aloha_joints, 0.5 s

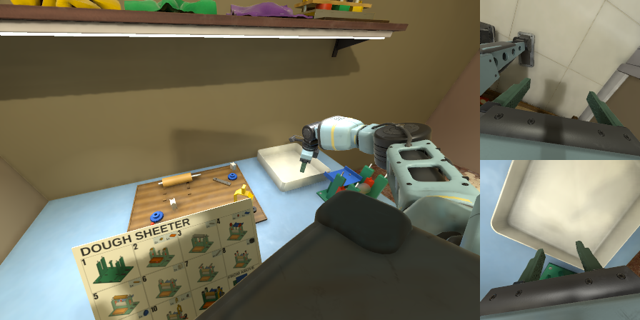R joints 105 69 -118 59 97 -65 -40, 451 -680 939, 7 -14 -99, 48 -86 16, 60. L joints -5 15 -27 38 -159 18 -171, 14 323 417, -1 0 -100, 2 100 0, 110. Torso joints 503. Base. Camera 105 -49 1443, 67 -46 -59, -57 -82 0
[-0.094, 0.269, -0.468, 0.666, -2.781, 0.310, -2.978, 1.00, 1.830, 1.212, -2.053, 1.022, 1.690, -1.128, -0.698, 0.55, 0.503, 0.000, 0.000, 0.000]

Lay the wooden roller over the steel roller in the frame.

[-0.094, 0.269, -0.469, 0.665, -2.780, 0.309, -2.978, 1.00, 1.832, 1.214, -2.053, 1.025, 1.689, -1.129, -0.695, 0.55, 0.503, 0.003, 0.004, 0.085]
